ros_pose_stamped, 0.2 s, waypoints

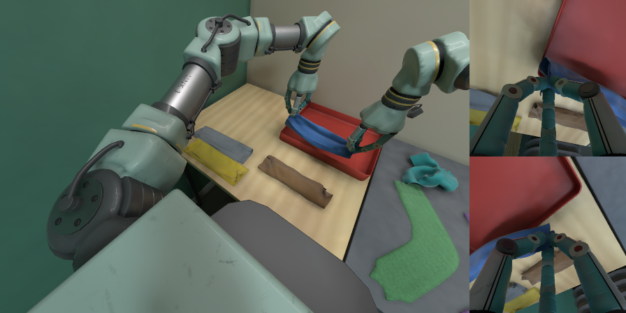R 579 -28 126, 0 0 -100, -94 -34 0, 2, tips 0 -11 147, 5 3 148, -9 5 147. L 624 207 127, 0 0 -100, 76 -64 0, 2, tips 0 10 147, 6 -4 147, -9 -3 147. Base. Camera 86 50 481, 49 41 -77, 64 -77 0
right_pose: {position: {x: 0.5787, y: -0.0285, z: 0.1260}, orientation: {x: -0.818, y: 0.576, z: 0.002, w: 0.001}}
right_gripper: {position: 0.0019}
right_thumb: {thumb_x: 0.0000, thumb_y: -0.0112, thumb_z: 0.1473}
right_index: {index_x: 0.0046, index_y: 0.0029, index_z: 0.1484}
right_middle: {middle_x: -0.0089, middle_y: 0.0052, middle_z: 0.1474}
left_pose: {position: {x: 0.6243, y: 0.2068, z: 0.1275}, orientation: {x: -0.907, y: -0.422, z: -0.001, w: 0.001}}
left_gripper: {position: 0.0021}
left_thumb: {thumb_x: 0.0000, thumb_y: 0.0104, thumb_z: 0.1466}
left_index: {index_x: 0.0059, index_y: -0.0041, index_z: 0.1468}
left_middle: {middle_x: -0.0089, middle_y: -0.0034, middle_z: 0.1471}
base: {forward: 0.0000, left: 0.0000, turn_left: 0.000}

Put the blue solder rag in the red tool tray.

right_pose: {position: {x: 0.5957, y: -0.0398, z: 0.1257}, orientation: {x: -0.833, y: 0.554, z: -0.002, w: -0.001}}
right_gripper: {position: 0.0069}
right_thumb: {thumb_x: 0.0000, thumb_y: 0.0048, thumb_z: 0.1387}
right_index: {index_x: -0.0158, index_y: -0.0092, index_z: 0.1338}
right_middle: {middle_x: 0.0098, middle_y: -0.0057, middle_z: 0.1354}
left_pose: {position: {x: 0.6293, y: 0.1972, z: 0.1260}, orientation: {x: -0.895, y: -0.445, z: 0.000, w: 0.001}}
left_gripper: {position: 0.0016}
left_thumb: {thumb_x: 0.0000, thumb_y: -0.0030, thumb_z: 0.1395}
left_index: {index_x: -0.0109, index_y: 0.0062, index_z: 0.1351}
left_middle: {middle_x: 0.0100, middle_y: 0.0055, middle_z: 0.1356}
base: {forward: 0.0000, left: -0.0001, turn_left: -0.001}
